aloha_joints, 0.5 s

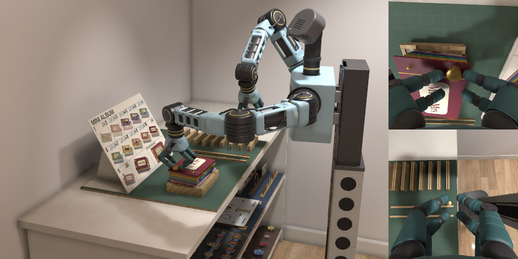R joints 150 7 -122 121 -39 82 87, 283 -102 1029, -7 -47 -88, -99 15 0, 11, tips 19 -13 130, 19 14 131, -19 14 131, -19 -14 131. L joints 88 53 -92 92 -86 83 31, 510 249 907, -2 -10 -99, 99 -12 0, 27, tips 19 22 109, 19 -22 109, -19 -21 109, -19 22 109. Torso joints 667. Base. Camera 57 2023 1669, 20 -93 -32, -98 -21 0
[1.536, 0.927, -1.607, 1.602, -1.506, 1.457, 0.545, 0.25, 0.019, 0.022, 0.109, 0.019, -0.022, 0.109, -0.019, -0.021, 0.109, -0.019, 0.022, 0.109, 2.610, 0.128, -2.128, 2.112, -0.686, 1.436, 1.514, 0.10, 0.019, -0.013, 0.130, 0.019, 0.014, 0.131, -0.019, 0.014, 0.131, -0.019, -0.014, 0.131, 0.667, 0.000, 0.000, 0.000]

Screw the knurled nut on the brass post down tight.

[1.574, 0.933, -1.659, 1.614, -1.594, 1.386, 1.840, 0.24, 0.019, 0.021, 0.109, 0.019, -0.022, 0.109, -0.019, -0.022, 0.109, -0.019, 0.022, 0.109, 2.610, 0.128, -2.128, 2.112, -0.686, 1.436, 1.515, 0.10, 0.019, -0.013, 0.130, 0.019, 0.014, 0.131, -0.019, 0.013, 0.131, -0.019, -0.013, 0.131, 0.667, 0.000, 0.000, 0.000]
